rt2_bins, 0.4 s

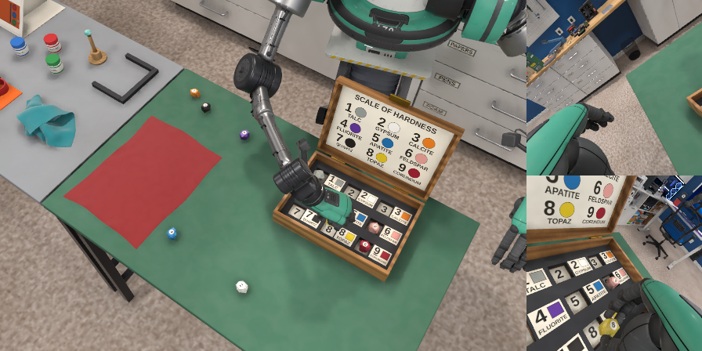R 488 1 74, 0 -1 -100, -23 97 -1, 20, tips 15 28 124, 24 62 126, 6 63 125, -10 43 56, -22 41 51. L 503 347 233, 1 0 -100, -98 18 -1, 96, tips 15 12 123, 21 -106 124, 4 -106 125, -13 -107 122, -28 -104 102. Base. Camera 1065 26 1122, -51 -18 -84, -33 95 0

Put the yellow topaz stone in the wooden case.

0 128 128 128 128 128 128 243 128 128 128 128 128 128 128 128 128 128 128 128 128 128 128 128 128 128 128 128 128 0 128 128 128 128 128 128 128 128 128 128 128 128 128 128 128 128 128 128
